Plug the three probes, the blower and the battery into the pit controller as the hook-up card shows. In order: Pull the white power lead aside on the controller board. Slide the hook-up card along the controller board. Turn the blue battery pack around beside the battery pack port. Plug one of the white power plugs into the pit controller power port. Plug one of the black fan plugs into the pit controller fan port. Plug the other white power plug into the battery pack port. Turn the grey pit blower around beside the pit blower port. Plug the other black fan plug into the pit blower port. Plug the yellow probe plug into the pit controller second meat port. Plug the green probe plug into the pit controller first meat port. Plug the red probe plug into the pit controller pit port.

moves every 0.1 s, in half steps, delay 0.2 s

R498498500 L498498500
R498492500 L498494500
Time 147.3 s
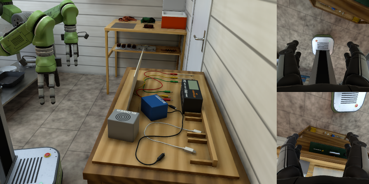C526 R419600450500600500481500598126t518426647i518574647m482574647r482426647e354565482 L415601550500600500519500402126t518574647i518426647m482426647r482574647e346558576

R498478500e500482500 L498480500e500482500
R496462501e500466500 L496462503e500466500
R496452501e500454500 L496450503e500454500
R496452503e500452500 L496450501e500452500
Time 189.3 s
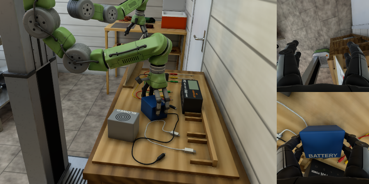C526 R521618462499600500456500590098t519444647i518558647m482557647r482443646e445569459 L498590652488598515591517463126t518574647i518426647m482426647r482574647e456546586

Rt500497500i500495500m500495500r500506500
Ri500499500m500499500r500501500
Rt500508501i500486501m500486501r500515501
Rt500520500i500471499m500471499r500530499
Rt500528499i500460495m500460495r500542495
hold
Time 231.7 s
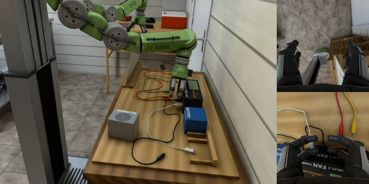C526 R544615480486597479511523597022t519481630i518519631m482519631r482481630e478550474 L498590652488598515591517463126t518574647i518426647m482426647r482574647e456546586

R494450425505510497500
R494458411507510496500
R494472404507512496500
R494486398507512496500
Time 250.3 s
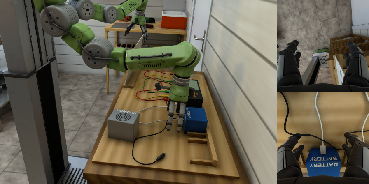C526 R538617441493600501513500599117t519433647i518566647m482566647r482434647e465561451 L498590652488598515591517463126t518574647i518426647m482426647r482574647e456546586

R456448488498538492500
R443450484497554490500
R433456482495564489500
R429466480492570488500
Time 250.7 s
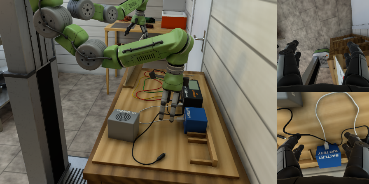C526 R530606439500600500537500593117t519433647i518566647m482566647r482434647e457563452 L498590652488598515591517463126t518574647i518426647m482426647r482574647e456546586

R429478480490570489500
R431492479489570492500
R433502478489572492500
R432508476487572493500
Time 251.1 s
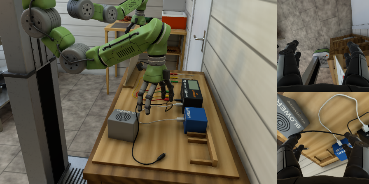C526 R516601435507599493577500564117t519433647i518566647m482566647r482434647e442568453 L498590652488598515591517463126t518574647i518426647m482426647r482574647e456546586

R431506474486572494500
R431506474485572496500
R436506474485570501500t499500500
R443506475486564503500
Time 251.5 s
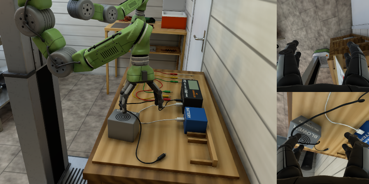C526 R503602429505598480598499518116t519434647i518566647m482566647r482434647e431572456 L498590652488598515591517463126t518574647i518426647m482426647r482574647e456546586

R453504479487552502500
R467504483492536502500
R479502488496522502500
R490500494498510501500t500499500
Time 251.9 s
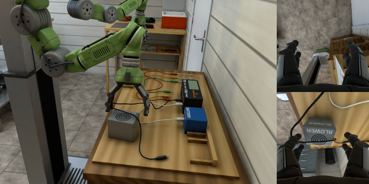C526 R493603425495596472598500480116t518434647i518566647m482566647r482434647e426572457 L498590652488598515591517463126t518574647i518426647m482426647r482574647e456546586

R495500498
hold
hold
Rt501499500
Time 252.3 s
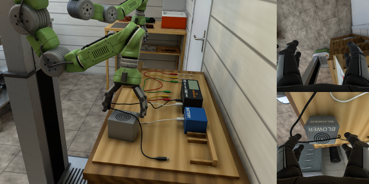C526 R492603425493596472597500475116t518434647i518566647m482566647r482434647e426572457 L498590652488598515591517463126t518574647i518426647m482426647r482574647e456546586

hold
Rt501499499
Rt500500499
hold
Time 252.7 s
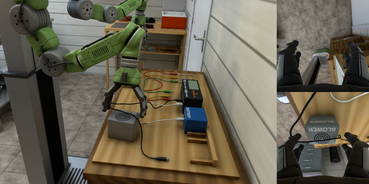C526 R492603425493596472597500475117t519433647i518566647m482566647r482434647e426572457 L498590652488598515591517463126t518574647i518426647m482426647r482574647e456546586

hold
hold
R496510496t500495500i500505500m500505500r500495500
R494522492t500494500
R494536487500502500500t500494500
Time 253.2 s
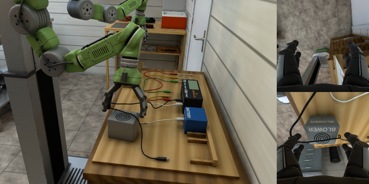C526 R492603425493596472597500476117t519434646i518566647m482566647r482434647e426572457 L498590652488598515591517463126t518574647i518426647m482426647r482574647e456546586

R492542484500504500500
R489540479
R488530472499502498500t499499500
R485516461t499500500
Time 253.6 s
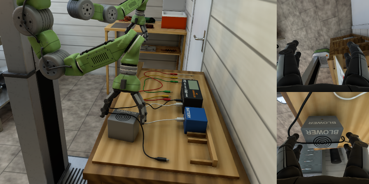C526 R490611422492596472597500474126t519427646i518571647m482571646r482429647e424576457 L498590652488598515591517463126t518574647i518426647m482426647r482574647e456546586

R483506448
R481502440t500501500
R481504440t500501500
R484502450
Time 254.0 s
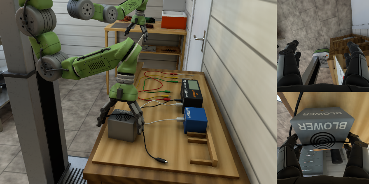C526 R488614414493596472596500473126t518428646i518571647m482571646r482429647e423577456 L498590652488598515591517463126t518574647i518426647m482426647r482574647e456546586

R486500462
R488500477t497498499
hold
R496500497
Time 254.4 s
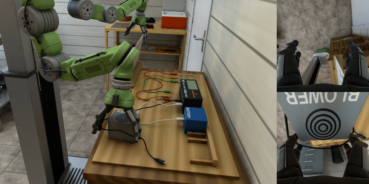C526 R485615405492596472596499472126t519429647i518571647m482571646r482429647e424577456 L498590653488598515591517463126t518574647i518426647m482426647r482574647e456546586

hold
hold
hold
hold
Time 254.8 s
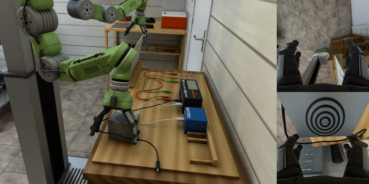C526 R485615405492596471596499473126t518428646i518571647m482571646r482429647e424577456 L498590652488598515591517463126t518574647i518426647m482426647r482574647e456546586

Rt500500501
R499498498t500504501i500497500m500497500r500503500
R504490500508500498500t501506502i500493502m500493502r500507502
R508480503520500495500t501516503i500478505m500477505r500522505
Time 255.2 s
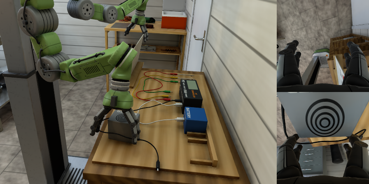C526 R485614405492596472596500473123t518431647i518569647m482569647r482430647e424577456 L498590652488598515591517463126t518574647i518426647m482426647r482574647e456546586

R513468503530500492500t500525503i500463504m500463504r500537504
R515460508534500492500t500525502i500462501m500462501r500538501
R517454516526500494500t500489497i500515496m500515496r500486496
R513456525513500496500t500480496
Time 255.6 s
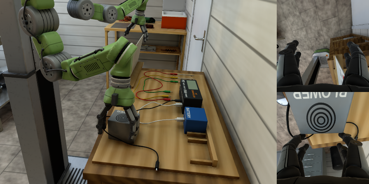C526 R488609406497599489596500473068t518454650i518538651m482538651r482462651e429574452 L498590652488598515591517463126t518574647i518426647m482426647r482574647e456546586

R507464528t500479496i500532495
R502474521t500491497i500514496
R500488509t500498499i500504498
Rr500498499
